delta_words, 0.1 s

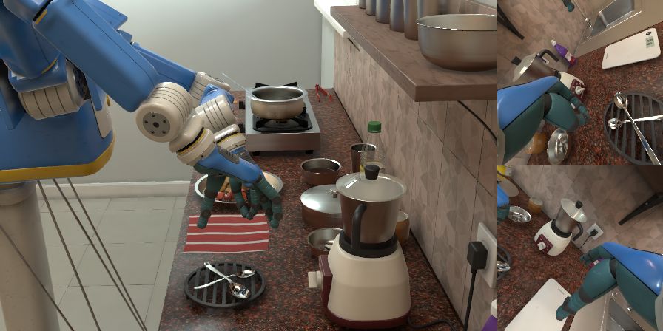R -30 448 888, 0 100 0, 100 0 9, 96, tips 15 -12 123, 21 106 124, 4 106 125. L -15 567 1147, 0 100 0, -71 0 70, 0, tips 16 -39 122, 17 -52 123, 6 -44 73. Base. Camera 736, -1 37 93, 100 3 0

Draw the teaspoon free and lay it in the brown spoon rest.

R right 0 tipaway 0 L left 15 down 42 near 10 cw 10t499504502i499494502m500500502
